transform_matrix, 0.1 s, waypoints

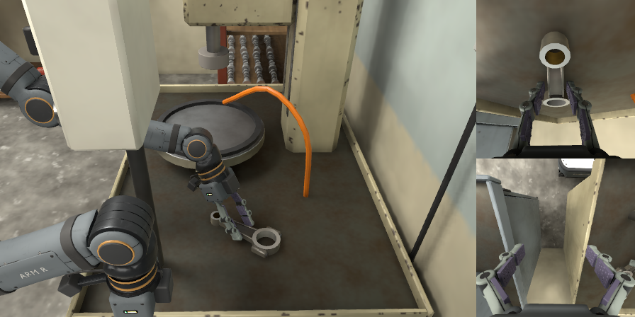R 532 -217 145, 0 0 -100, 0 100 0, 106. L 682 118 24, 42 -27 -86, 54 84 0, 42. Camera 665 -543 723, 1 80 -60, 100 -1 0
right matrix: -1.000 0.000 -0.002 0.532 0.000 1.000 -0.001 -0.217 0.002 -0.001 -1.000 0.145; gripper: 0.106
left matrix: -0.725 0.545 0.422 0.682 0.472 0.839 -0.272 0.118 -0.502 0.002 -0.865 0.024; gripper: 0.042

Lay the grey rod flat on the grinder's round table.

right matrix: -1.000 0.000 -0.001 0.532 0.000 1.000 -0.002 -0.216 0.001 -0.002 -1.000 0.145
left matrix: -0.721 0.551 0.421 0.682 0.477 0.835 -0.275 0.118 -0.503 0.003 -0.865 0.024
